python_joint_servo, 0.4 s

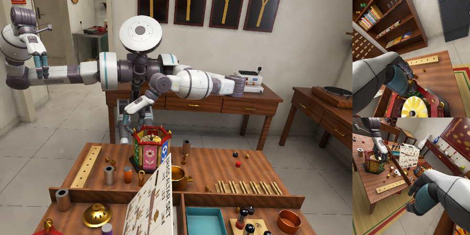R joints 8 80 83 125 108 -103 13, 422 -477 1154, 0 0 -100, 94 34 0, 24, tips 21 35 153, 30 80 155, 6 81 154. L joints 131 36 -84 119 91 -59 10, 600 -84 939, 0 0 -100, -25 97 -1, 17, tips 22 -41 154, 30 -78 154, 6 -78 153. Torso joints 269. Base. Camera 1542 -189 1475, -85 28 -44, 27 96 8
right.servo_j([0.143, 1.402, 1.453, 2.173, 1.889, -1.791, 0.229])
right.gripper.move(0.024)
right.move_thumb(0.021, 0.035, 0.153)
right.move_index(0.030, 0.080, 0.155)
right.move_middle(0.006, 0.081, 0.154)
left.servo_j([2.282, 0.635, -1.458, 2.084, 1.593, -1.034, 0.167])
left.gripper.move(0.017)
left.move_thumb(0.022, -0.041, 0.154)
left.move_index(0.030, -0.078, 0.154)
left.move_middle(0.006, -0.078, 0.153)
torso.move(0.269)
base.move(0.000, 0.000, 0.000)

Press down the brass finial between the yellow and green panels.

right.move_thumb(0.022, 0.035, 0.153)
right.move_index(0.030, 0.080, 0.154)
left.servo_j([2.284, 0.634, -1.456, 2.083, 1.596, -1.036, 0.167])
left.gripper.move(0.027)
left.move_thumb(0.022, -0.035, 0.153)
left.move_index(0.030, -0.081, 0.154)
left.move_middle(0.006, -0.083, 0.154)
